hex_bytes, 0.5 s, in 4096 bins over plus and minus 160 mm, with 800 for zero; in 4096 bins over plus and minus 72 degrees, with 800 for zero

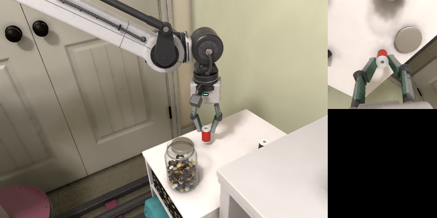R 82 441 571, 0 100 0, -97 0 23, 27. Camera 509, -5 54 84, 99 10 0

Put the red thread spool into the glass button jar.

9E08AD35F7FF8016E7DD4
